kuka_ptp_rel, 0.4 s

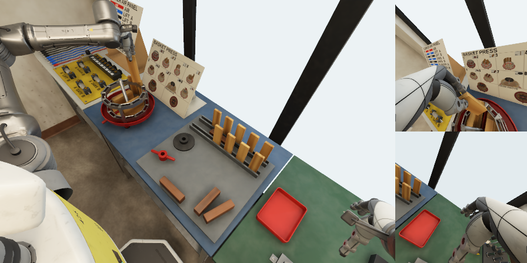R joints 69 95 -53 112 -96 67 -141, 558 -360 305, 0 0 -100, 100 0 0, 104, tips 9 -10 133, 25 112 135, 7 113 135, -11 113 131. L joints 78 103 -76 109 70 -76 79, 576 616 323, 0 -1 -100, -64 -77 1, 7, tips 16 -37 134, 26 -60 136, 7 -61 135, -11 -47 60. Torso joints 747. Base. Camera 211 -175 782, 47 44 -77, 71 -70 3

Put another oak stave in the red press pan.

L: PTP_REL {A1 -3.12, A2 1.64, A3 -0.16, A4 -9.28, A5 0.56, A6 1.07, A7 -1.07}
L: GRIP(0.0)
